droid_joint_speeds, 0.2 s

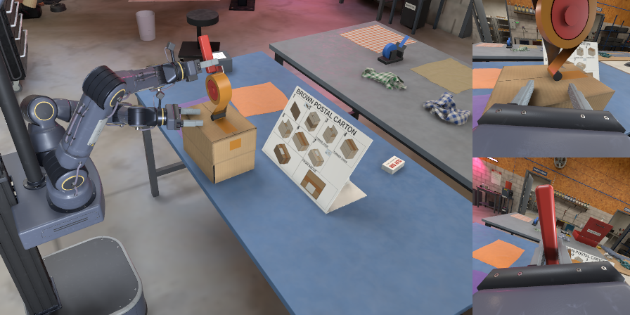R joints -4 26 25 101 38 -46 -86, 645 -98 398, 100 1 0, 1 -90 43, 22. L joints 13 109 92 107 -3 -79 -119, 565 -123 205, 93 -33 -13, -34 -94 0, 70. Torso joints 469. Base. Camera -30 -1380 1083, 41 68 -61, 86 -51 1

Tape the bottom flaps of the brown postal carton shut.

[-0.24, 0.16, -0.03, -0.11, 0.18, -0.19, -0.23, 1.00, 0.00, 0.00, 0.00, 0.00, 0.00, 0.00, 0.00, 0.36, 0.000, 0.000, 0.000, 0.00]
